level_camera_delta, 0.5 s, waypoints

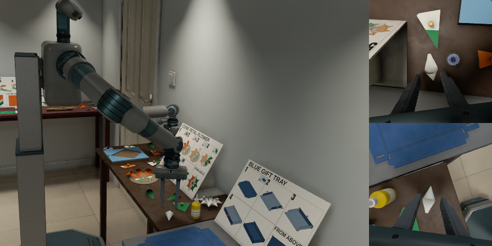R -19 699 1316, 0 99 -12, -100 0 0, 47. L -28 698 1976, 5 100 -7, -63 9 77, 47. Camera 758, 2 25 97, 100 -7 0

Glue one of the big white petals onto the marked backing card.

R500500500 L498543500500500500500
